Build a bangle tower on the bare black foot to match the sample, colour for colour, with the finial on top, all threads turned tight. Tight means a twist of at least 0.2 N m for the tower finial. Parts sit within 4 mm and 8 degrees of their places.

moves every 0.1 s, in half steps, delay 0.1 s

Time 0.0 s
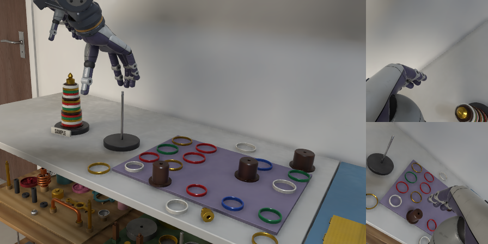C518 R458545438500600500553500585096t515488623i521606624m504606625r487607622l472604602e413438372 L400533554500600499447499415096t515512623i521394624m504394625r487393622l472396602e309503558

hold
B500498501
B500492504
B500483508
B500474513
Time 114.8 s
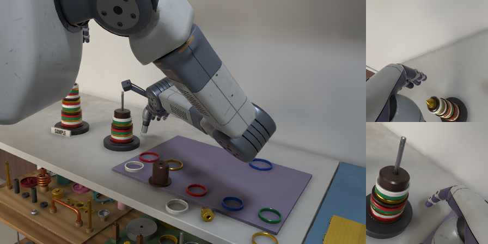C518 R476599508472594520508482598086t515512609i521595625m504631618r485628612l467615594e534556405 L416533532500600500486500401096t515512623i521394624m504394625r487393622l472396602e338504475

R528542428498488500500
R521532448498490500500
R515522463
R508510483
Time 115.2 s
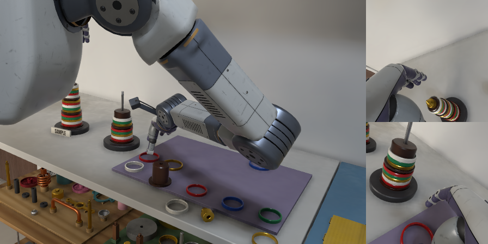C518 R480606496472594517501482598086t515512609i521595625m504631618r485628612l467615594e540553396 L416533532500600500486500401096t515512623i521394624m504394625r487393622l472396602e338504475

hold
hold
hold
R500518500498498500500
R498534500
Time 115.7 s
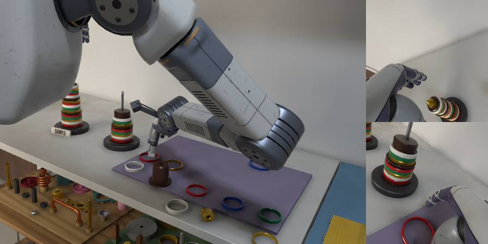C518 R481607496472594517501483598086t515512609i521595625m504631618r485628612l467615594e540553395 L416533532500600500486500401096t515512623i521394624m504394625r487393622l472396602e338504475

R498540500
R498534500
R500520500
hold
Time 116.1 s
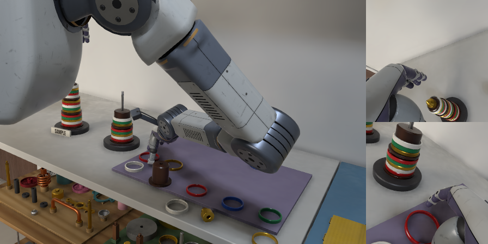C518 R481613496472595516500483599086t515512609i521595625m504631618r485628612l467615594e539555395 L416533532500600500486500401096t515512623i521394624m504394625r487393622l472396602e338504475

hold
Ri500494500
Ri500490501
R500502500i500490501
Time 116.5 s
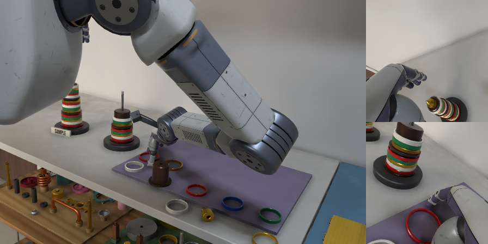C518 R481614496472595516500483599084t515512609i521591625m504631618r485628612l467615594e538555395 L416533532500600500486500401096t515512623i521394624m504394625r487393622l472396602e338504475

Ri500490500
Ri500490500
Ri500490500
Rt500501500i500490500
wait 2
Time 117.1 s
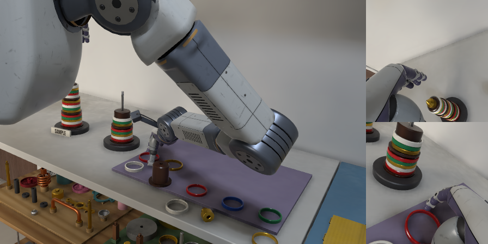C518 R481614496472594517500483598081t515511609i522584626m504631618r485628612l467615594e538556395 L416533532500600500486500401096t515512623i521394624m504394625r487393622l472396602e338504475

R498482500
R495456506
R484422521498506500500
R471402534498510500500e496490542
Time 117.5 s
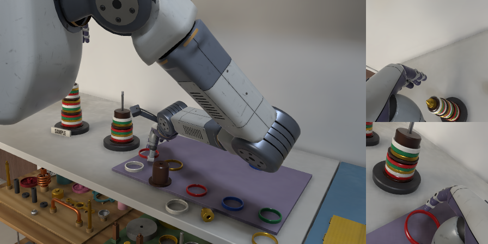C518 R480606497472595516501484599080t515511610i522583626m504631618r485628612l467615594e539554397 L416533532500600500486500401096t515512623i521394624m504394625r487393622l472396602e338504475

R462390543500512500500
R460390545500512500500
R460390545498512500500
R460390545498512502500
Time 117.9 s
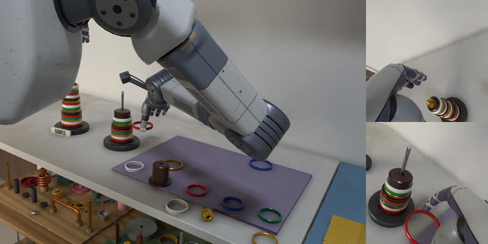C518 R472585505473595518509484598080t515511610i522583626m504631618r485628612l467615594e535553408 L416533532500600500486500401096t515512623i521394624m504394625r487393622l472396602e338504475

R457396550500512500500
R449408558500510500500e452484588
R442434567500508500500
R440464571
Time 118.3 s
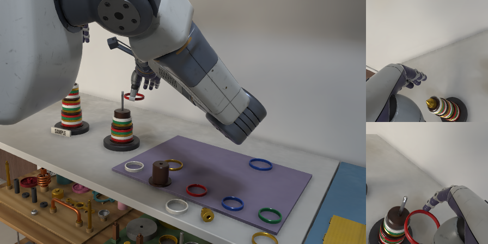C518 R464568515474595519516484598080t515511610i522583626m504631618r485628612l467615594e529552420 L416533532500600500486500401096t515512623i521394624m504394625r487393622l472396602e338504475

R449486560
R464496543
R482500521
R493500507
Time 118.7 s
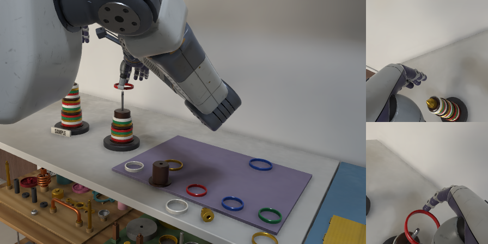C518 R455565526474595519517485597080t515511610i522583626m504631618r485628612l467615594e517550434 L416533533500600499486500401096t515512623i521394624m504394625r487393622l472396602e338504475

hold
R500500500
hold
R500510500
R500526500
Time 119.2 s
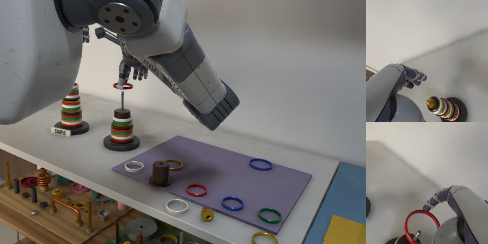C518 R455565526474595519517485597080t515511610i522583626m504631618r485628612l467615594e517550434 L416533532500600500486500401096t515512623i521394624m504394625r487393622l472396602e338504475

R500550500498500498500
R498572500
R498578500498500498500
R500570500498500500500e495516486
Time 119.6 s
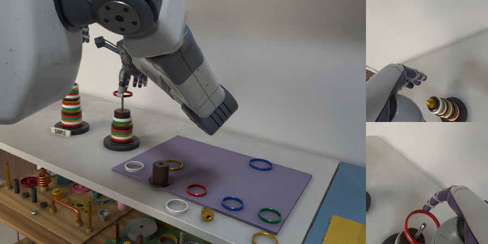C518 R455576526475595519517485597080t515511610i522583626m504631618r485628612l467615594e515554430 L416533532500600500486500401096t515512623i521394624m504394625r487393622l472396602e338504475

R500552500498500500500
R500542498
R500536498
R500530500
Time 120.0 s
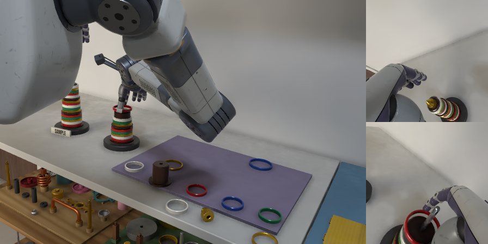C518 R455585526475595517517486598080t515511610i522583626m504631618r485628612l467615594e515555429 L416533532500600500486500401096t515512623i521394624m504394625r487393622l472396602e338504475

R500522500
R500512500
hold
R500500500
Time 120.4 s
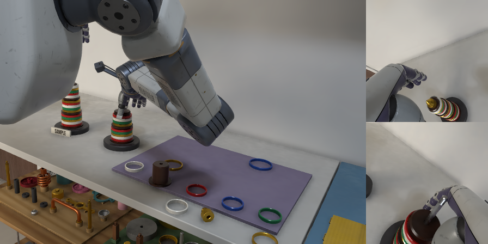C518 R455590526475595517517486598080t515511610i522583626m504631618r485628612l467615594e514557428 L416533532500600500486500401096t515512623i521394624m504394625r487393622l472396602e338504475

hold
Rt500501500i500507500
Rt500501500i500510499
Rt500501500i500510499
Rt500499500i500507499
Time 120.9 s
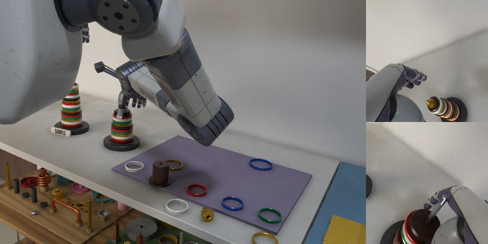C518 R455590526475595517517486598084t515512610i522592626m504631618r485628612l467615594e514557428 L416533532500600500486500401096t515512623i521394624m504394625r487393622l472396602e338504475

Rt500499500i500502500
Ri499500500
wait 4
R522496498
R549492492
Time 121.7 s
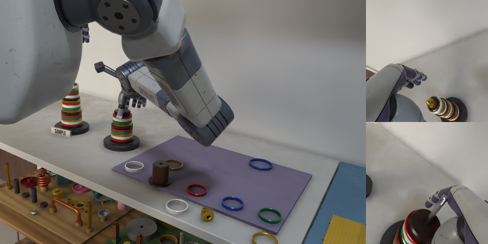C518 R455590526475595517517486598086t515511610i521594625m504631618r485628612l467615594e515557427 L416533532500600500486500401096t515512623i521394624m504394625r487393622l472396602e338504475

R582492481
R597498466500498500500e577482451
R595514444502496500500e582484431
R581532423502496500500e578488412
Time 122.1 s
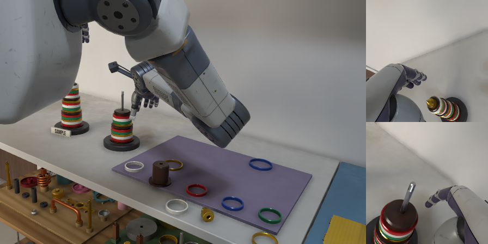C518 R470589521476595518516486598086t515511610i521594625m504631618r485628612l467615594e528554418 L416533532500600500486500401096t515512623i521394624m504394625r487393622l472396602e338504475

R568542410502494500500
R566544407502494500500
R568544408502494500500
R568546410
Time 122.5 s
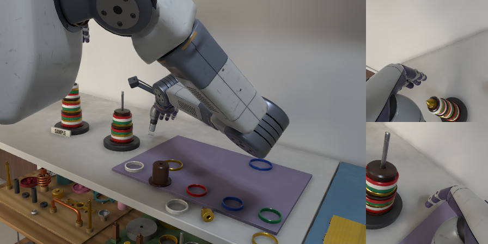C518 R483596506475595518513484598086t515511610i521594625m504631618r485628612l467615594e538552404 L416533532500600500486500401096t515512623i521394624m504394625r487393622l472396602e338504475

R564542415502496500500
R555538423500494500500
R543528442
R530520460500498502500
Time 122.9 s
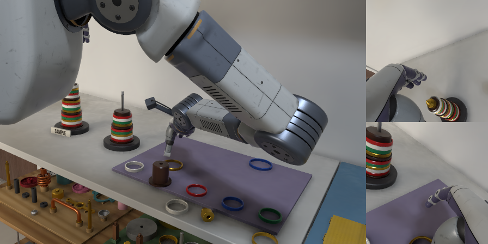C518 R495604489475595519510483598086t515511610i521594625m504631618r485628612l467615594e548546387 L416533532500600500486500401096t515512623i521394624m504394625r487393622l472396602e338504475

R514510481
hold
R500500500
hold
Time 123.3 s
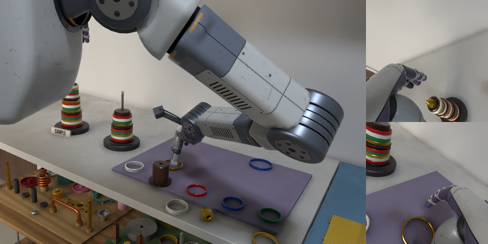C518 R499606484474595519509483598086t515511610i521594625m504631618r485628612l467615594e550543382 L416533532500600500486500401096t515512623i521394624m504394625r487393622l472396602e338504475

hold
R500518500
R500536500500498498500
R500542498
R500534500
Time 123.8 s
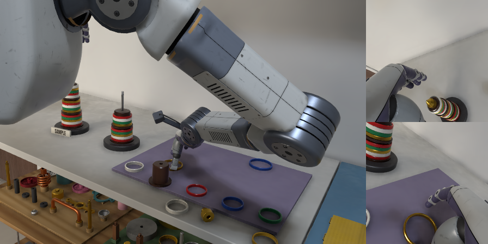C518 R499612484474595518508483598086t515511610i521594625m504631618r485628612l467615594e548545382 L416533532500600500486500401096t515512623i521394624m504394625r487393622l472396602e338504475

R500520500
hold
hold
hold
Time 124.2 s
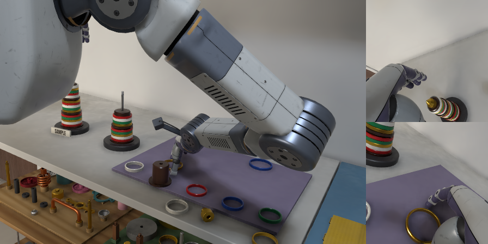C518 R499614484474595518508483598086t515511609i521594625m504631618r485628612l467615594e548547382 L416533532500600500486500401096t515512623i521394624m504394625r487393622l472396602e338504475

Ri500494500
Ri500487501
Ri500487500
Ri500487500
Ri500487499
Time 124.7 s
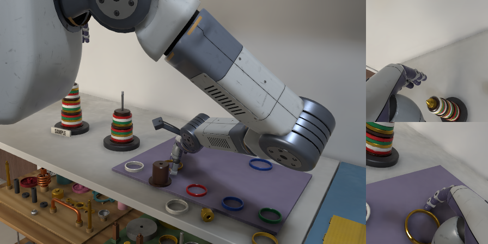C518 R499614484474595519508483598082t515510610i521585626m504631618r485628612l467615594e547547382 L416533532500600500486500401096t515512623i521394624m504394625r487393622l472396602e338504475

Rt500501500i500488499
Ri499488499
Ri499489499
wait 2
R500486498
R496466504
R478440522500502502500i500491499
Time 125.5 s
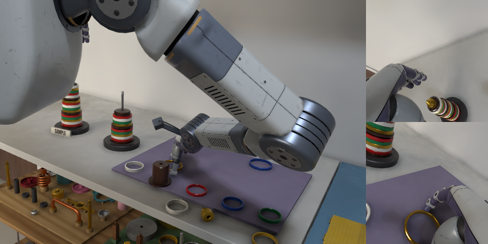C518 R499612484474595518508483598082t515509610i521581626m504631618r485628612l467615594e548545382 L416533532500600500486500401096t515512623i521394624m504394625r487393622l472396602e338504475

R458426539500504502500e498500540
R445420551500506502500t501503499e489508555
R441420555e480514563
R441422555498504500500i499492499
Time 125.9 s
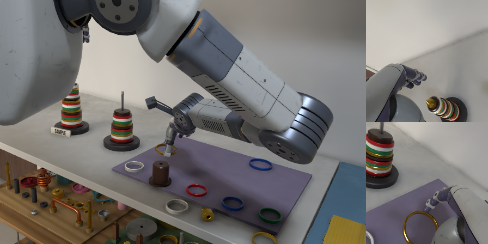C518 R492600490474595519511483598082t515509610i522580625m504631618r485628612l467615594e548546388 L416533532500600500486500401096t515512623i521394624m504394625r487393622l472396602e338504475

R443420555498504500500i499491499
R443420555500504502500
R443422555500504502500
R441422555500506502500
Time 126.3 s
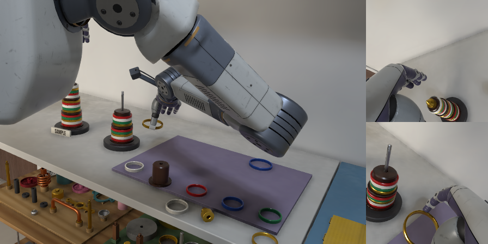C518 R480583502474595519514484598081t515509610i521581625m504631618r485628612l467615594e540550406 L416533532500600500486500401096t515512623i521394624m504394625r487393622l472396602e338504475

R441422557
R436432561500504500500
R432446564
R430466564500502500500e437494581
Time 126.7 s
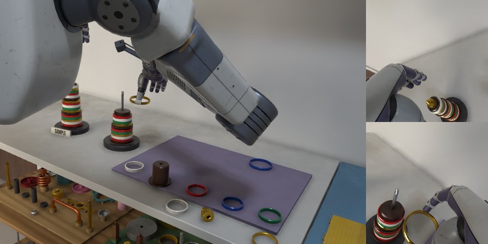C518 R469570512474594520517484597081t515509610i521581625m504631618r485628612l467615594e532550418 L416533532500600500486500401096t515512623i521394624m504394625r487393622l472396602e338504475

R437482559e440492567
R452494546e454494546
R467498531
R485500515
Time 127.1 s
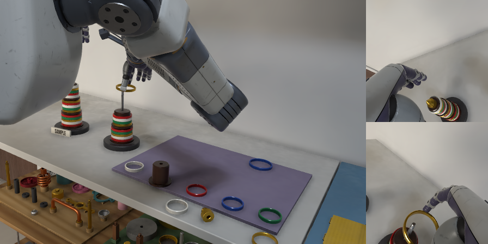C518 R457565524474595519517485597081t515509610i521581625m504631618r485628612l467615594e520549432 L416533533500600500486500401096t515512623i521394624m504394625r487393622l472396602e338504475

hold
R500500500
hold
hold
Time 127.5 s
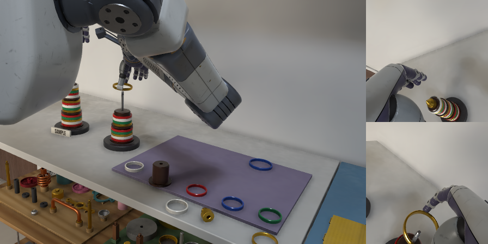C518 R455565526474594520517485597081t515509610i521581625m504631618r485628612l467615594e518549434 L416533532500600500486500401096t515512623i521394624m504394625r487393622l472396602e338504475

R500522502498502498500
R500548502497502494500
R500574504493500491500
R498582504491500489500
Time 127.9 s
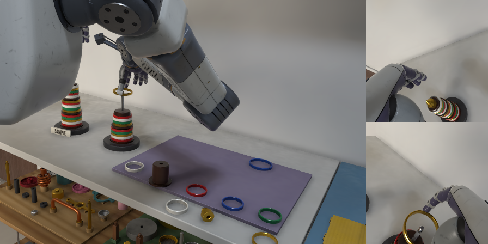C518 R455571526476595518518486597081t515509610i521581625m504631618r485628612l467615594e517550433 L416533532500600500486500401096t515512623i521394624m504394625r487393622l472396602e338504475

R500576504493500491500
R500558502
R500540500498500498500
R500530500
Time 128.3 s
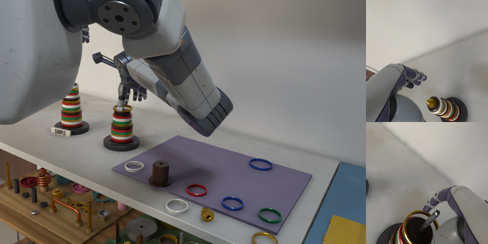C518 R455585527481597514517489598081t515509610i521581625m504631618r485628612l467615594e514553432 L416533533500600500486500401096t515512623i521394624m504394625r487393622l472396602e338504475

R500518500
hold
hold
Rt500501500i500508500
Ri500513499
